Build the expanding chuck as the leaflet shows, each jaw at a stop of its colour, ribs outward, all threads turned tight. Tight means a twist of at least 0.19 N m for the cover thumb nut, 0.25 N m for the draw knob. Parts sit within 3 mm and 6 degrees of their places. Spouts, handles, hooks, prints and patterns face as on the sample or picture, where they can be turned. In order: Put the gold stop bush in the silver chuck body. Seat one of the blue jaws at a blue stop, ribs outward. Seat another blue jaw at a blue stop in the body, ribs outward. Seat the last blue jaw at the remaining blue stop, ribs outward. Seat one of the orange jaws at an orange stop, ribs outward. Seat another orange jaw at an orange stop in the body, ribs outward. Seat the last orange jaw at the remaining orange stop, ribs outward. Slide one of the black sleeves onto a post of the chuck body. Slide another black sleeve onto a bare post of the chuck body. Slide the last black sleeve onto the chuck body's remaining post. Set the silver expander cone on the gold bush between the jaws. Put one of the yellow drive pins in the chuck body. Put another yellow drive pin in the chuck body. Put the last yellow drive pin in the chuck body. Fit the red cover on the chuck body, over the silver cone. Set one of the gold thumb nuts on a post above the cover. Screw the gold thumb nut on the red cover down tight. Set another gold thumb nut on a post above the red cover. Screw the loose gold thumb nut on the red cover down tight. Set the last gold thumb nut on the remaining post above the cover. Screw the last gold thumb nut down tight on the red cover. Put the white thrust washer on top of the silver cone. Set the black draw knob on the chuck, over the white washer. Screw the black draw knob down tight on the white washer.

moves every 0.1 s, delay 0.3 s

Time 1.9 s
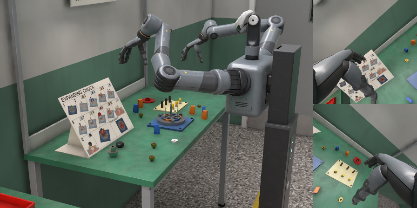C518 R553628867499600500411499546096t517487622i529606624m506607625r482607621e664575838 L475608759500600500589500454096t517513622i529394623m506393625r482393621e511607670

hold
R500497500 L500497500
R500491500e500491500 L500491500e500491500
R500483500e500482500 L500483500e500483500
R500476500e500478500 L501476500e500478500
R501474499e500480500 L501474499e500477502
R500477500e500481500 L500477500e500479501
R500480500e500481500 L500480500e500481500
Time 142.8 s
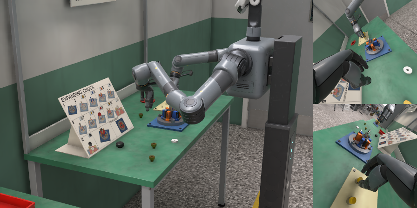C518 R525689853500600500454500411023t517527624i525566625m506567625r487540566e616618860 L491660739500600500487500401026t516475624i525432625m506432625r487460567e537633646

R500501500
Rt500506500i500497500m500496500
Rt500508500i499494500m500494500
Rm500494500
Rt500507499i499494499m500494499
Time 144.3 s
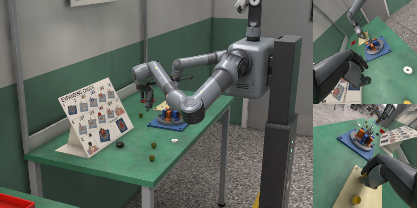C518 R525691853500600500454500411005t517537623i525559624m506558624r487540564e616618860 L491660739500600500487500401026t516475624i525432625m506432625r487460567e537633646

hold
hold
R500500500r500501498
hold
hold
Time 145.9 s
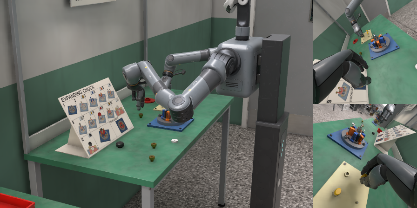C518 R516685857500600500454500411005t516537623i525559624m506558624r487542557e608616865 L482660744500600500487500401026t516475624i525432625m506432625r487460567e528633651

hold
hold
hold
R499494492
R495490482
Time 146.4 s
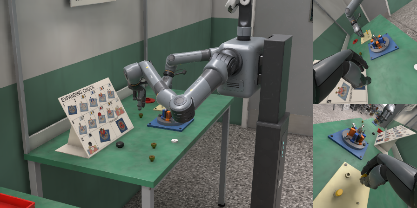C518 R516686858500600500454500411005t516537623i525559624m506558624r487542557e608616865 L482660744500600500487500401026t516475624i525432625m506432625r487460567e528633651

R493487467498502501500
R492487452496504502500
R491489442494504503500
R489491438494504504500e498503499
R488493437494505504500e495503498
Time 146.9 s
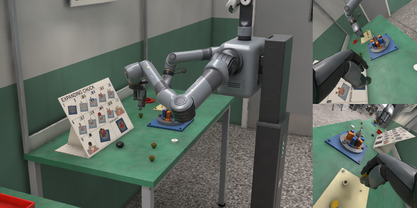C518 R514681847499600498452498412005t516537623i525559624m506558624r487542557e610616865 L482660744500600500487500401026t516475624i525432625m506432625r487460567e528633651

R488494439494505504500
R491497446495504503500
R493501457497502502500
R496509476
R499515492
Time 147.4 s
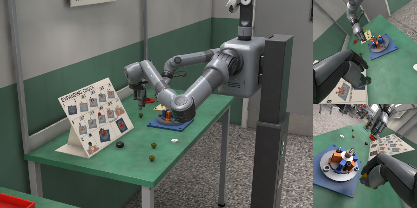C518 R508677813492599488445485418005t516537623i525559624m506558624r487542557e606619864 L482660744500600500487500401026t516475624i525432625m506432625r487460567e528633651

R500512500t503514496i499491497r500501499
hold
hold
hold
hold
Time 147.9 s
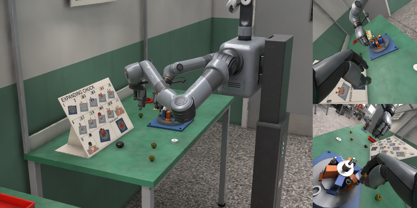C518 R506682805491599486445483418005t517537623i525559624m506558624r486542556e604623862 L482660744500600500487500401026t516475624i525432625m506432625r487460567e528633651

hold
R499502500503500498500
R499504499505500497500
R499505498503500497500
R500506499
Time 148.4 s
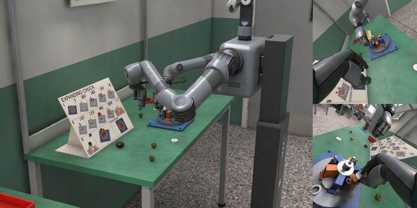C518 R506682805491599487445484418005t517537624i525559624m506558624r486543556e603622862 L482660744500600500487500401026t516475624i525432625m506432625r487460567e528633651

R500507501
R500508501
R500508500
R500507499
R500504500
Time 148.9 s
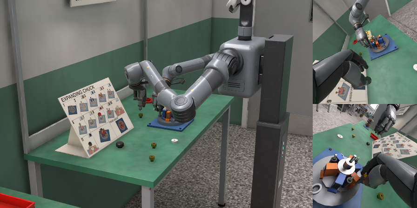C518 R506685805494599491444489418005t517537624i525559624m506558624r486543556e602623861 L482660744500600500487500401026t516475624i525432625m506432625r487460567e528633651

hold
R500500500t501515494m500494497
hold
hold
Rt501507498i500496499m500497499
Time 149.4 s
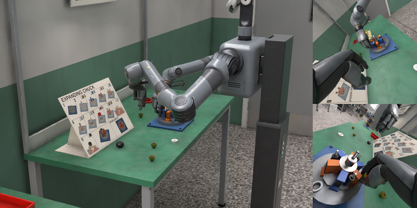C518 R506688805494599491444489418005t517537624i525559624m506558624r486543556e601624860 L482660744500600500487500401026t516475624i525432625m506432625r487460567e528633651

Rt501500500i500501500m500499500
Rt500499500m500501500
Rt500499500i500502500m500502500
Rt500498500i500502500m500502500
Rt500498500i500503500m500503500
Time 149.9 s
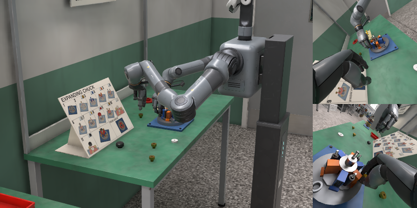C518 R506688804494599490444489418007t517535624i525560625m506558625r486543556e601624860 L482660744500600500487500401026t516475624i525432625m506432625r487460567e528633651

Rt500497500i500503500m500504500
Rt500497500i500501500m500502500r500499503
Rr500499505
Rr500499505
Rr500499505
